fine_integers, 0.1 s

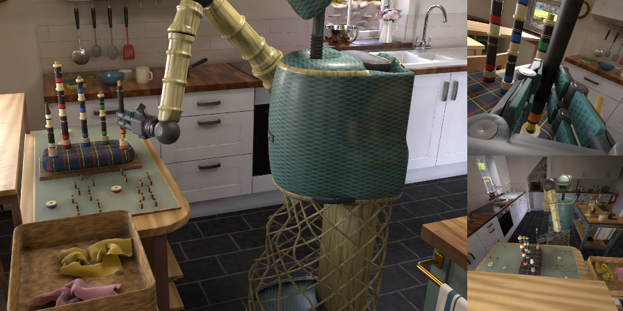R 699 -196 197, 60 -80 0, -80 -60 0, 17. Base. Camera 724 1599 741, -22 -91 -36, -97 23 1
69921,-19597,19744,16649,-8368,16575,1734,0,0,0

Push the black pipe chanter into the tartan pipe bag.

70061,-20214,19319,16648,-8376,16572,25,2,0,-3
